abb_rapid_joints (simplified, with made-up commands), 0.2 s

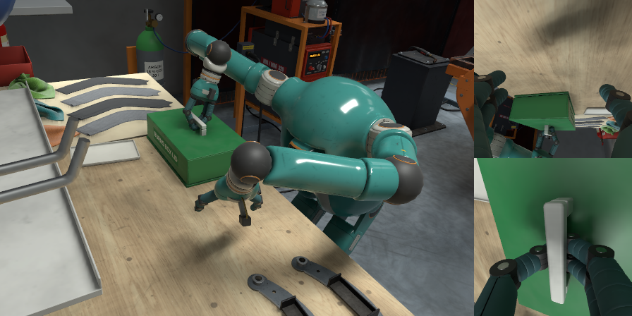R joints 120 96 -60 138 -78 92 79, 407 -242 106, 36 -2 -93, -93 11 -35, 0, tips 0 -1 142, 12 1 144, -12 1 144. L joints 122 65 -77 71 -45 91 13, 561 143 108, -23 -52 -82, 92 -40 0, 110, tips 0 64 146, 12 -62 147, -12 -63 147. Torso joints 373. Base. Camera 1016 697 654, -56 -66 -51, -79 61 7
T_ROB_R: MoveAbsJ [120.5,95.8,-59.8,138.2,-78.4,91.5,79.2], v10, fine, tool0;
T_ROB_R: g_MoveTo 0.0;
T_ROB_R: Set_thumb [0.0,-1.0,142.4];
T_ROB_R: Set_index [11.5,1.1,144.3];
T_ROB_R: Set_middle [-11.5,1.0,144.2];
T_ROB_L: MoveAbsJ [121.5,64.7,-77.4,70.5,-44.7,91.3,13.1], v10, fine, tool0;
T_ROB_L: g_MoveTo 109.8;
T_ROB_L: Set_thumb [0.0,64.5,145.7];
T_ROB_L: Set_index [11.5,-62.3,147.0];
T_ROB_L: Set_middle [-11.5,-62.6,146.9];
Set_torso [373.2];
Set_base [0.0,0.0,0.0];

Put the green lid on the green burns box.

T_ROB_R: MoveAbsJ [120.7,95.7,-59.6,137.8,-78.0,91.9,79.0], v20, fine, tool0;
T_ROB_R: Set_thumb [0.0,18.0,130.2];
T_ROB_R: Set_index [11.5,-13.8,136.0];
T_ROB_R: Set_middle [-11.5,-16.0,134.4];
T_ROB_L: g_MoveTo 109.9;
T_ROB_L: Set_thumb [0.0,64.4,145.8];
T_ROB_L: Set_index [11.5,-62.2,146.9];
T_ROB_L: Set_middle [-11.5,-62.8,146.9];
Set_base [-0.1,0.0,0.0];
